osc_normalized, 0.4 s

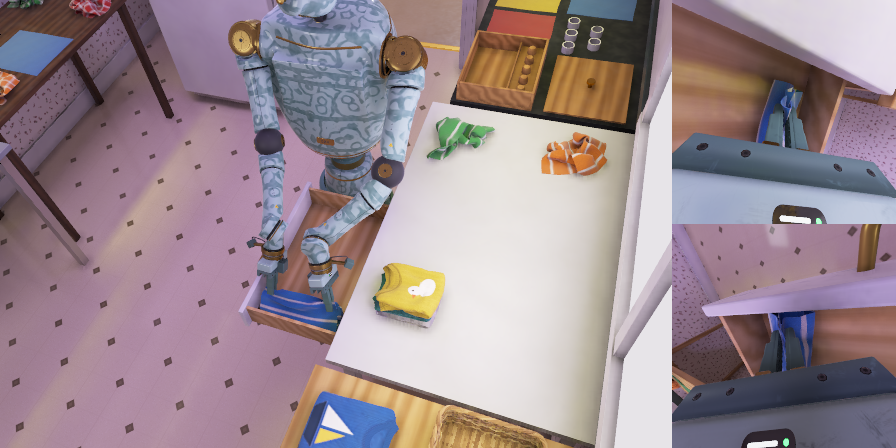R 577 -50 752, 47 -1 -88, -88 2 -47, 7. L 582 146 752, 46 28 -84, 88 -2 48, 5. Base. Camera 1335 626 2279, -54 -29 -79, -34 93 -11

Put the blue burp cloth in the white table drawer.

[-0.174, 0.003, -0.178, 0.000, 0.241, 0.004, 0.86, -0.178, 0.006, -0.180, 0.018, 0.236, 0.006, 0.92, 0.000, 0.000, 0.000]
